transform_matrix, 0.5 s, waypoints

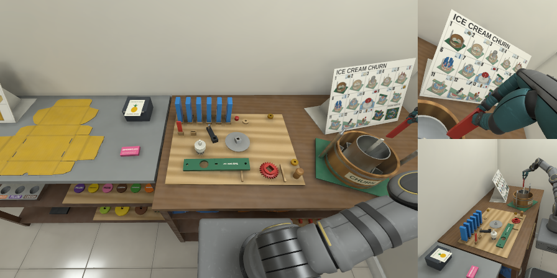R 425 -485 1119, 14 11 -98, 92 -39 9, 0, tips 13 31 105, 15 44 106, 6 37 53. Base. Head 0 52. Camera 14 157 1542, 62 0 -79, 0 -100 0
matrix: 0.370 0.919 0.140 0.425 0.917 -0.385 0.105 -0.485 0.151 0.089 -0.985 1.119; gripper: 0.000; thumb: 0.013 0.031 0.105; index: 0.015 0.044 0.106; middle: 0.006 0.037 0.053
base: 0.000 0.000 0.000
head: -0.001 0.909

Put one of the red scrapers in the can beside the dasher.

matrix: 0.379 0.914 0.143 0.399 0.912 -0.395 0.110 -0.475 0.157 0.089 -0.984 1.098; thumb: 0.015 0.041 0.102; index: 0.016 0.036 0.102
head: -0.003 0.908
